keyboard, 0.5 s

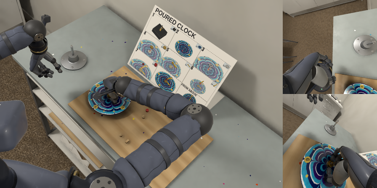R -60 1076 775, -1 100 2, -44 -3 90, 15, tips 17 26 106, 17 67 107, 7 44 70, -10 40 61, -22 40 55. L -277 965 805, 57 82 -8, 81 -58 -11, 32, tips 15 -23 124, 24 -70 125, 6 -70 125, -10 -41 66, -22 -39 60. Base. Camera 1112, 5 80 59, 100 -6 0

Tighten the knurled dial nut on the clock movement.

R> a1 r1 w2 q27 x1 middle -1 -1 1 ring 0 0 2 little 1 -1 5 L> x1
